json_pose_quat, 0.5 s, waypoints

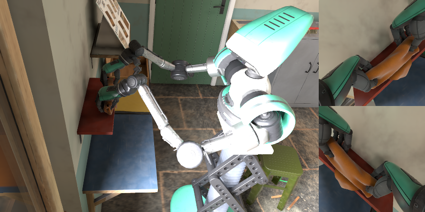R 612 -152 338, 16 12 -98, 95 24 18, 12, tips 15 26 125, 21 54 127, 4 50 126, -12 48 122, -28 49 110. L 606 -3 340, 15 -12 -98, -96 22 -17, 15, tips 16 -29 124, 21 -62 126, 4 -57 125, -13 -52 122, -28 -54 109. Base. Camera 488 904 1063, -9 -78 -62, -100 6 7
{"right": {"position": [0.612, -0.152, 0.338], "rotation": [0.024, 0.611, 0.786, 0.097], "gripper": 0.012, "thumb": [0.015, 0.026, 0.125], "index": [0.021, 0.054, 0.127], "middle": [0.004, 0.050, 0.126], "ring": [-0.012, 0.048, 0.122], "little": [-0.028, 0.049, 0.110]}, "left": {"position": [0.606, -0.003, 0.340], "rotation": [0.020, -0.619, 0.779, -0.095], "gripper": 0.015, "thumb": [0.016, -0.029, 0.124], "index": [0.021, -0.062, 0.126], "middle": [0.004, -0.057, 0.125], "ring": [-0.013, -0.052, 0.122], "little": [-0.028, -0.054, 0.109]}, "base": [0.000, 0.000, 0.000]}

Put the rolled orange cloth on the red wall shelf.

{"right": {"position": [0.646, -0.152, 0.324], "rotation": [0.020, 0.611, 0.786, 0.093], "gripper": 0.000, "thumb": [0.015, 0.031, 0.124], "index": [0.021, 0.050, 0.126], "ring": [-0.013, 0.048, 0.121]}, "left": {"position": [0.640, -0.002, 0.326], "rotation": [0.014, -0.620, 0.779, -0.090], "gripper": 0.001, "thumb": [0.016, -0.038, 0.122], "index": [0.021, -0.053, 0.124], "middle": [0.005, -0.055, 0.123], "little": [-0.027, -0.055, 0.109]}}
